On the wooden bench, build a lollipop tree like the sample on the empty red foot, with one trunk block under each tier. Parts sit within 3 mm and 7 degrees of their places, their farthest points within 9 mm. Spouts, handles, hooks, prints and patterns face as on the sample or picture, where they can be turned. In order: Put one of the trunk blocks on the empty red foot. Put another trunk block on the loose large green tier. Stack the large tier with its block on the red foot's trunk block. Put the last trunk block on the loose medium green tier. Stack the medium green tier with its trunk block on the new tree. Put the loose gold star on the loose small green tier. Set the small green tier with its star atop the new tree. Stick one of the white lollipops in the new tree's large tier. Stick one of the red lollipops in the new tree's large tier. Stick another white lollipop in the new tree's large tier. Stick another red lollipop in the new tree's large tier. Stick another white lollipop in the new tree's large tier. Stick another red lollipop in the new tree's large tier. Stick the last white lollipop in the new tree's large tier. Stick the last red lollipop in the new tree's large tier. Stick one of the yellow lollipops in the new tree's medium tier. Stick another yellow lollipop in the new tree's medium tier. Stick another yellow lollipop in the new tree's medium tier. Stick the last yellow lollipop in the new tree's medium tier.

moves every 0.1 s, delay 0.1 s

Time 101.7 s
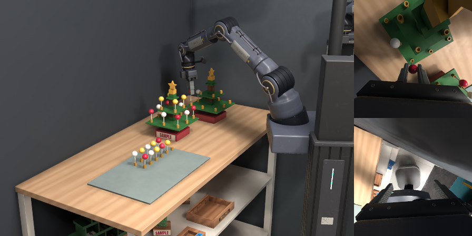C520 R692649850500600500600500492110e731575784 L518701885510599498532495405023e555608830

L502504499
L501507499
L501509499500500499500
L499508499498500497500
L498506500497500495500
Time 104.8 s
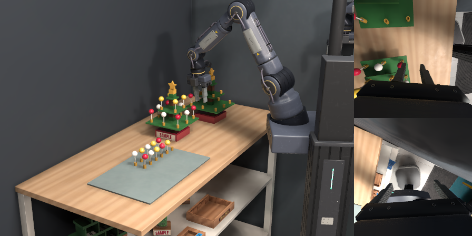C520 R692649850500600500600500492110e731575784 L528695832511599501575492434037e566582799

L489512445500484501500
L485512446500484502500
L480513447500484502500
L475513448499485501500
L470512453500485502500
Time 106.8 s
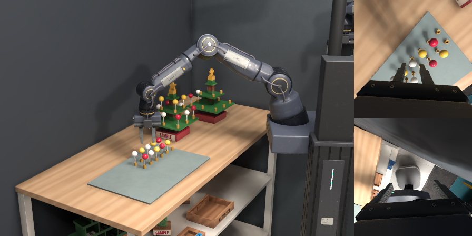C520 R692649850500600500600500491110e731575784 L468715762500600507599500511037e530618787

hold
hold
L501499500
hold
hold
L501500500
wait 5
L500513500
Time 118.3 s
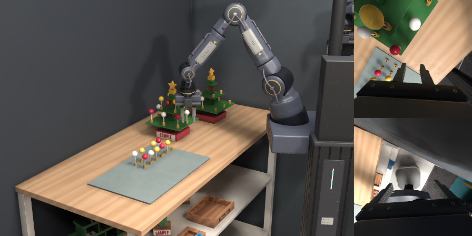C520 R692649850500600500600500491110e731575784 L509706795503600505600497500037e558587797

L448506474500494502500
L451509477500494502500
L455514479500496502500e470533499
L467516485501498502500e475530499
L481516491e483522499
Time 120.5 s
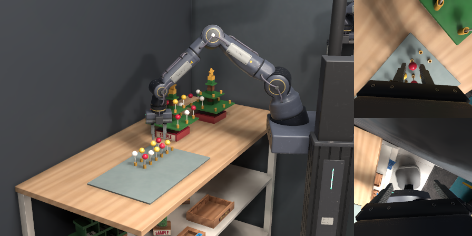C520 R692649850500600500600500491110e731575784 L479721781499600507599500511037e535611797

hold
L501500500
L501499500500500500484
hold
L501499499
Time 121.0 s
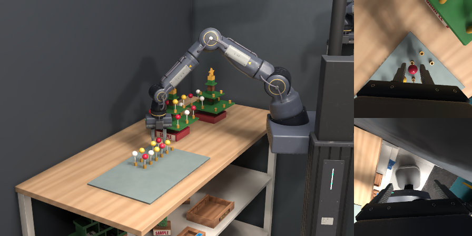C520 R692649850500600500600500491110e731575784 L479724781499600507599500511037e534613796

hold
hold
hold
L499493500498500497500
L499486500496500493496
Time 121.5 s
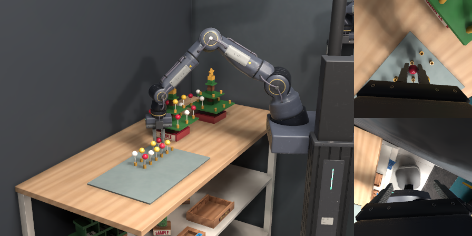C520 R692649850500600500600500491110e731575784 L479724780500600507599500511023e534613796

L499481501497500494509
L503479501
L513471504
L526467508
L539472513
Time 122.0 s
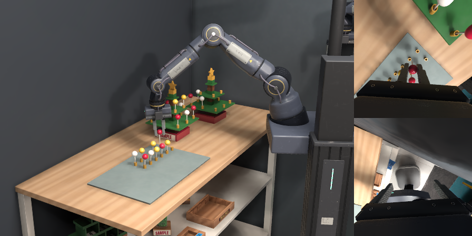C520 R692649850500600500600500492110e731575784 L480715781506600503599494512023e537609799

L549482517
L550491523
L549495529
L544496535
L541496539
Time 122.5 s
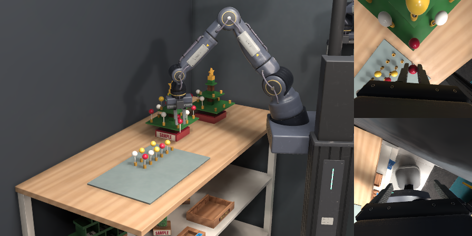C520 R692649850500600500600500491110e731575784 L505706793506600503599494512023e553591800

L537496543
L534496545
L533496547
L531496548
L529496549
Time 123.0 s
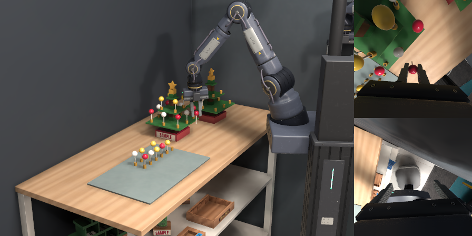C520 R692649850500600500600500492110e731575784 L523704816506600503599494512023e564584801

L527495549e511497513
L527496549
L526496551
L525496550
L524495551
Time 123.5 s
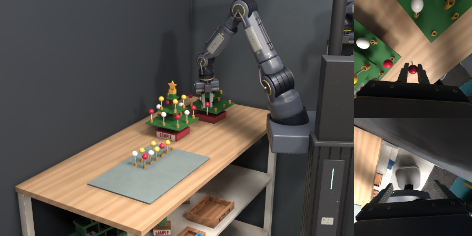C520 R692649850500600500600500492110e731575784 L537703842506600503599494512023e570583807

L522496546
L520497541
L515497530
L509498519
L505499508
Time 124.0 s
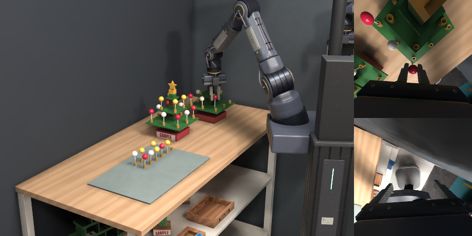C520 R692649850500600500600500492110e731575784 L547701863506600503599494512023e574585817

L502499502
hold
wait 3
L500499498
hold
hold
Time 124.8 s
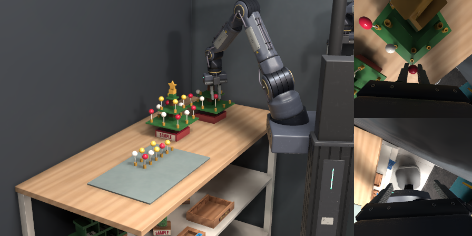C520 R692649850500600500600500491110e731575784 L547701864506600503599494512023e574585818

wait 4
L501503499
L502506499500500501500
L502509498
L501509498
L500509498503500498500
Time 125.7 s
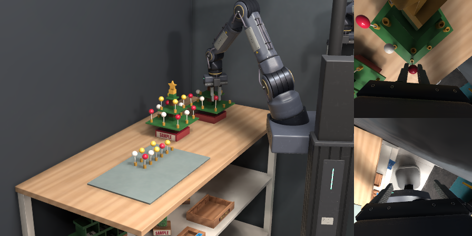C520 R692649850500600500600500492110e731575784 L548703864505600503599494512023e574586820

L499506498506500496500
L498503498
hold
hold
hold
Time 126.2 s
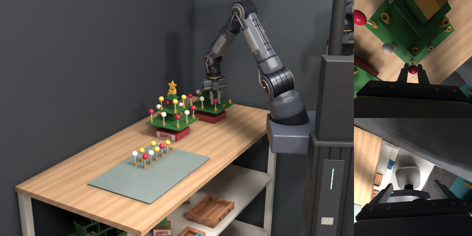C520 R692649850500600500600500492110e731575784 L547707863509599508599490511023e571587819

L501499499501500500514
hold
hold
hold
hold
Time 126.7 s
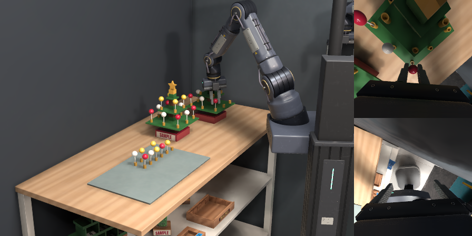C520 R692649850500600500600500492110e731575784 L547707863509599509599490511024e571587819

hold
L500495499
L499486499
L497479493
L494475482
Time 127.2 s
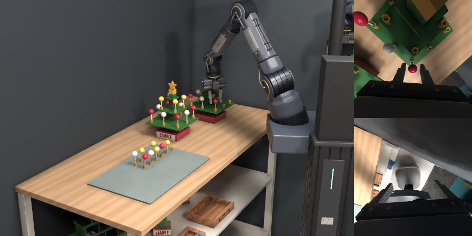C520 R692649850500600500600500492110e731575784 L547705863509599509599490511037e571586818

L489480467
L485489453
L481499445499500501500
L478503443
L475505445499500502500
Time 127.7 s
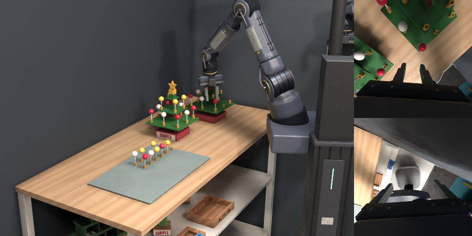C520 R692649850500600500600500492110e731575784 L540697846508599509599491511037e572581804

L473505446
L471505446
L470505448500500502500
L468506448
L467506449
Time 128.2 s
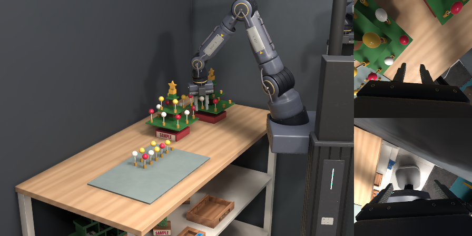C520 R692649850500600500600500491110e731575784 L526700819506599508599493511037e569581798

L467505449499501501500
L467505451499501502500
L466505451
L466505451500500502500
L465505451500500502500
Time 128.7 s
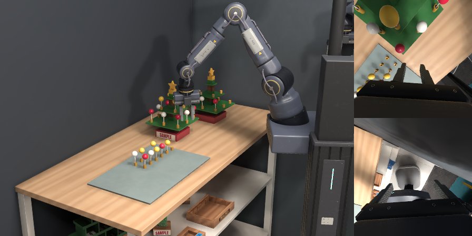C520 R692649850500600500600500492110e731575784 L509703794504600508599495511037e558587798

L465506451500500502500e471524495
L466506452499500502500
L466505452
L464505452500500502500
L464506452500500502500
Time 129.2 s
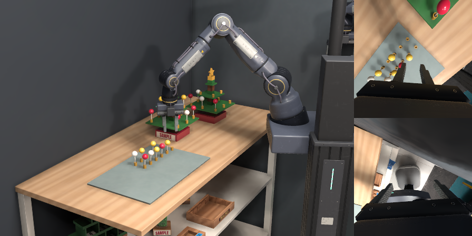C520 R692649850500600500600500492110e731575784 L490706770502600507599498511037e543600795

L466509454
L470513460
L477516469500499502500
L487516482
L495512492500500501500
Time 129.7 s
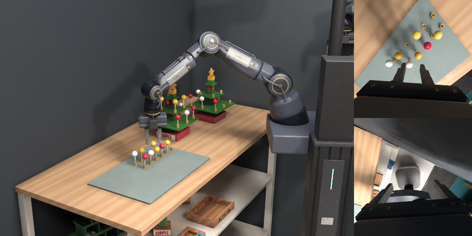C520 R692649850500600500600500491110e731575784 L473712749500600507599499511037e531616783

hold
hold
hold
hold
hold
L501499501
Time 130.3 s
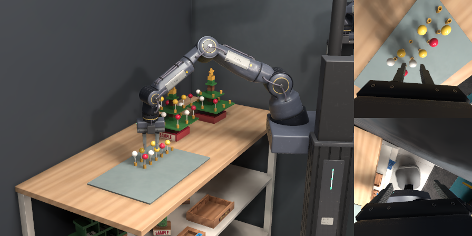C520 R692649850500600500600500492110e731575784 L472716747499600507599500511037e529620781

hold
hold
hold
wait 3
L501513500
L501525501
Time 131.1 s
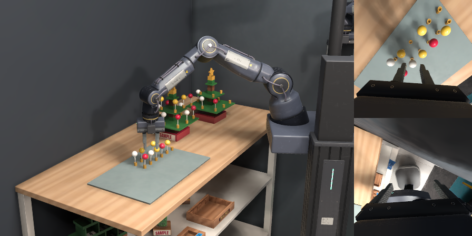C520 R692649850500600500600500492110e731575784 L472716747499600507599500511037e529619781

L501524501
L500512500
hold
hold
L501499500
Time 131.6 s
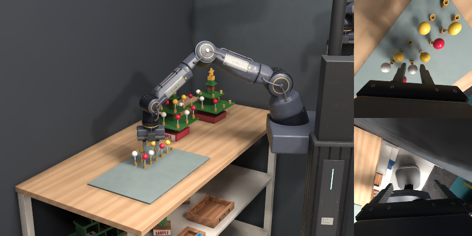C520 R692649850500600500600500492110e731575784 L472724747499600507599500511037e527624780

L501499500500500500484
hold
hold
hold
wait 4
L499493500498500497496
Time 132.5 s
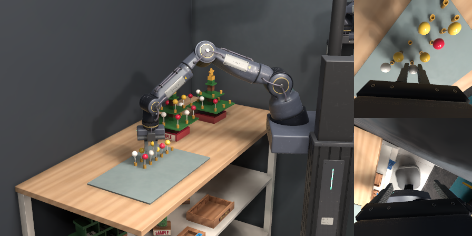C520 R692649850500600500600500492110e731575784 L472724747499600507599500511023e527624781

L499486501496500493509
L499481501
L501477501
L507464506500498500500e509478510
L514455513500497500500
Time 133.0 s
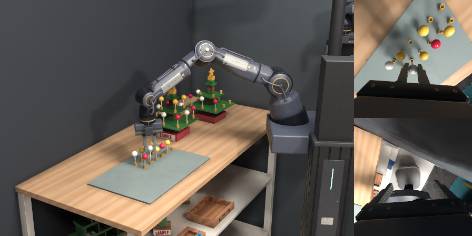C520 R692649850500600500600500492110e731575784 L471717748506600503599494511023e528623782

L524459524500496500500
L533471533500495499500
L538484540500493499500
L540491542500493499500
L542496543500493499500
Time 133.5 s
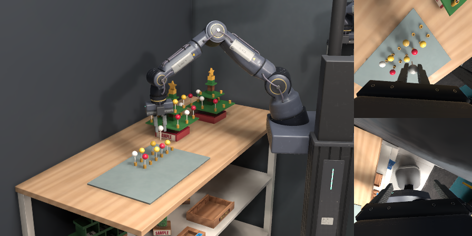C520 R692649850500600500600500491110e731575784 L484701761505600504598494519023e540603793

L541497543500493500500
L540497543500493500500
L540497544500493500500
L540497544501493499500
L539497544501493499500
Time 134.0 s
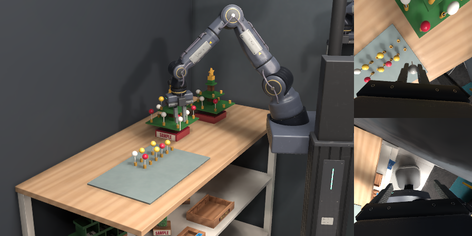C520 R692649850500600500600500491110e731575784 L505699783505600504595494532023e557588798

L539496545500493500500
L537496544500493500500
L537497545500493500500
L536497546500493499500
L535497546501493500500
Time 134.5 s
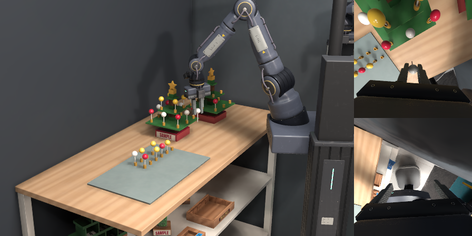C520 R692649850500600500600500491110e731575784 L524698806504600505590494543023e571579794

L535497548501493500500
L534497548500493500500
L532496549500493499500
L531496551501492499500
L529497551501492500500
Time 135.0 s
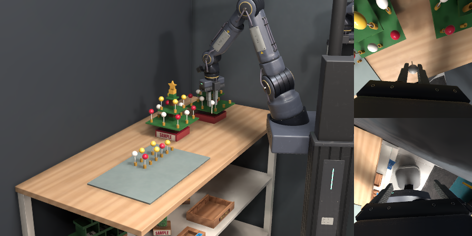C520 R692649850500600500600500492110e731575784 L542697831504600505585494553023e575577793

L527497553500493500500
L523497555500493500500e507505534
L518498554501493500500e509507538
L515499555501493500500
L511503552501495500500
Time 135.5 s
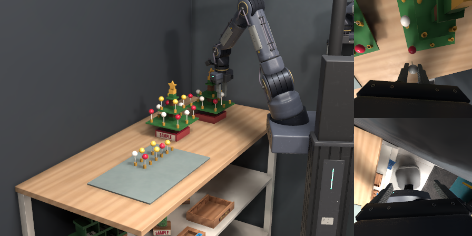C520 R692649850500600500600500492110e731575784 L554696858503600506577494563023e577580808

L509508545500497500500
L506512530
L503513515
L500508503
L500503499501500500500
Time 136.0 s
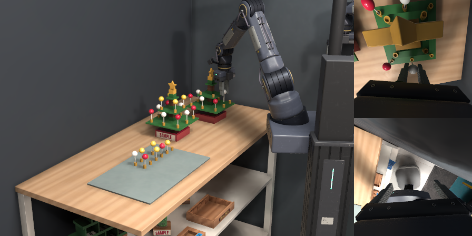C520 R692649850500600500600500492110e731575784 L559700878503600505574494567023e580586824

hold
hold
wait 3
L500499498
hold
hold
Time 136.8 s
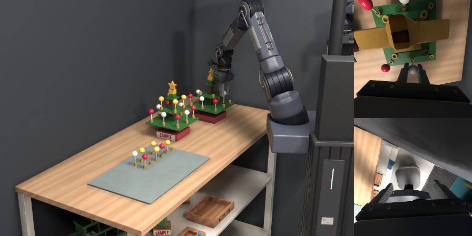C520 R692649850500600500600500491110e731575784 L559701878503600506574494567023e580586825

hold
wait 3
L501502499
L501505499501500501500
L501508498
L501509498501500500500
